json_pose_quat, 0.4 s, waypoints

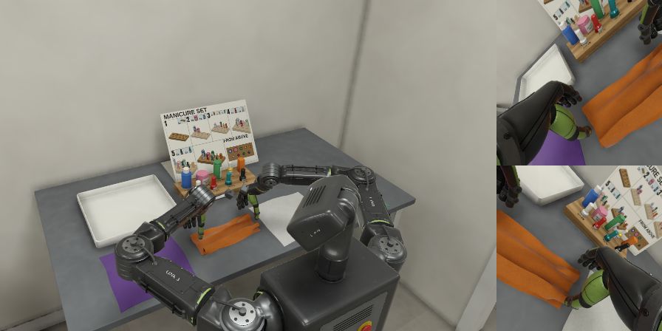R 575 -132 56, -8 -1 -100, 99 14 -9, 76, tips 15 1 125, 21 93 125, 4 93 125, -13 93 121, -28 95 107. L 567 84 58, -6 1 -100, -100 4 6, 56, tips 15 -11 125, 21 -82 126, 4 -83 125, -13 -83 122, -28 -85 109. Base. Camera -419 518 967, 72 -46 -51, -52 -86 5
{"right": {"position": [0.575, -0.132, 0.056], "rotation": [0.027, -0.654, -0.755, 0.033], "gripper": 0.076, "thumb": [0.015, 0.001, 0.125], "index": [0.021, 0.093, 0.125], "middle": [0.004, 0.093, 0.125], "ring": [-0.013, 0.093, 0.121], "little": [-0.028, 0.095, 0.107]}, "left": {"position": [0.567, 0.084, 0.058], "rotation": [0.020, 0.693, -0.721, -0.023], "gripper": 0.056, "thumb": [0.015, -0.011, 0.125], "index": [0.021, -0.082, 0.126], "middle": [0.004, -0.083, 0.125], "ring": [-0.013, -0.083, 0.122], "little": [-0.028, -0.085, 0.109]}, "base": [0.000, 0.000, 0.000]}

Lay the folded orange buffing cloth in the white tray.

{"right": {"position": [0.598, -0.132, 0.052], "rotation": [0.008, -0.652, -0.758, 0.011], "thumb": [0.015, 0.001, 0.124], "index": [0.021, 0.092, 0.125], "middle": [0.004, 0.093, 0.126], "little": [-0.027, 0.095, 0.107]}, "left": {"position": [0.593, 0.082, 0.055], "rotation": [0.002, 0.683, -0.730, -0.005], "index": [0.021, -0.081, 0.125], "ring": [-0.013, -0.082, 0.122], "little": [-0.027, -0.084, 0.109]}}
